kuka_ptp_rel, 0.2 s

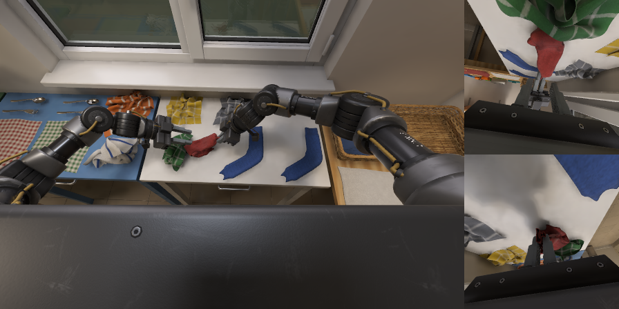R joints 60 12 -90 78 -47 -12 58, 508 50 866, 6 53 -85, -99 10 0, 7. L joints 30 43 -43 94 -56 6 26, 484 168 919, 13 -81 -57, 99 11 8, 34. Torso joints 864. Base. Head 0 64. Camera 112 0 1538, 44 0 -90, 0 -100 0

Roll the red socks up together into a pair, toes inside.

R: PTP_REL {A1 0.85, A2 1.23, A3 1.63, A4 4.36, A5 -1.86, A6 -2.44, A7 4.03}
R: GRIP(5.1)
L: PTP_REL {A1 -0.35, A2 2.18, A3 -0.01, A4 2.59, A5 1.11, A6 -0.03, A7 -5.61}
